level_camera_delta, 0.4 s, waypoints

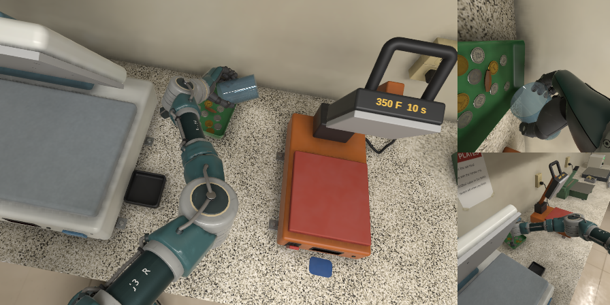R 55 712 553, 77 64 7, -10 0 100, 64, tips 15 9 124, 21 87 126, 4 89 126, -12 89 122, -27 86 110. Camera 798, 7 89 45, 100 -7 0

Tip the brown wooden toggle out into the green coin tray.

R498500499500503493486t500520498i500488500m500493500r500498500l500500500
